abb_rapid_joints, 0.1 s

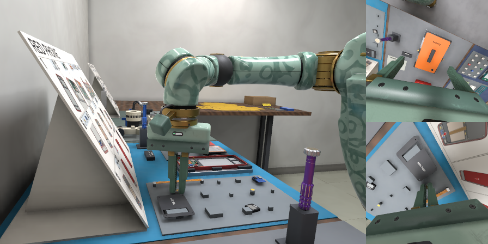R joints 107 29 -92 82 -124 105 -39, 621 -155 15, -1 0 -100, 86 -52 -1, 6. L joints 138 44 -95 97 159 -128 101, 535 224 234, 0 0 -100, 0 100 0, 110. Torso joints 142. Base. Camera 807 268 221, -40 -90 -18, -91 40 5
T_ROB_R: MoveAbsJ [107.3,28.9,-92.3,81.5,-123.8,104.7,-39.1], vmax, fine, tool0;
T_ROB_R: g_MoveTo 6.0;
T_ROB_L: MoveAbsJ [138.4,43.9,-94.9,97.2,159.0,-128.5,101.0], vmax, fine, tool0;
T_ROB_L: g_MoveTo 110.0;
Set_torso [142.1];
Set_base [0.0,0.0,0.0];

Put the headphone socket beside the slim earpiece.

T_ROB_R: MoveAbsJ [107.8,29.0,-92.3,81.8,-123.6,105.2,-39.2], vmax, fine, tool0;
T_ROB_R: g_MoveTo 4.9;
